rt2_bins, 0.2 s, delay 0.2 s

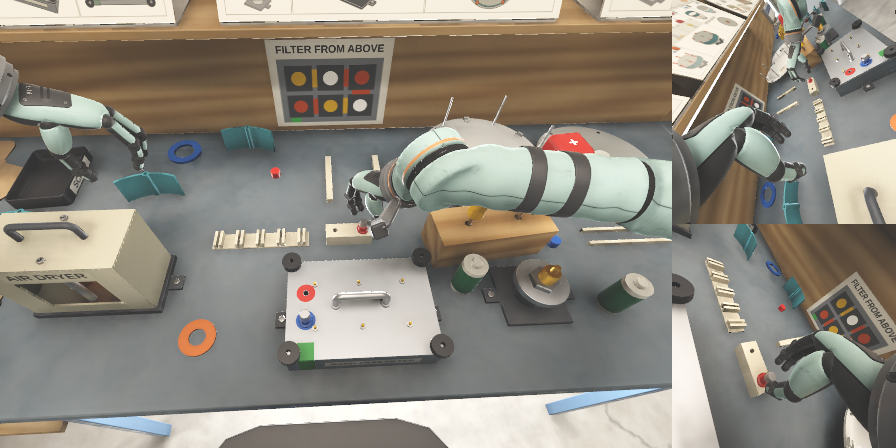R 474 -69 915, 0 0 -100, 87 50 0, 26, tips 12 20 105, 20 58 105, 6 58 105. L 461 259 1051, 0 0 -100, -45 89 0, 40, tips 13 -13 104, 20 -65 105, 5 -66 106. Base. Head -3 46. Camera 144 -3 1347, 59 -3 -81, -5 -100 1

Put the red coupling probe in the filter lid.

0 128 128 124 128 128 128 174 128 128 128 128 128 128 128 128 128 128 128 128 128 128 128 129 128 128 128 128 128 128 128 128 128 128 128 128 128 128
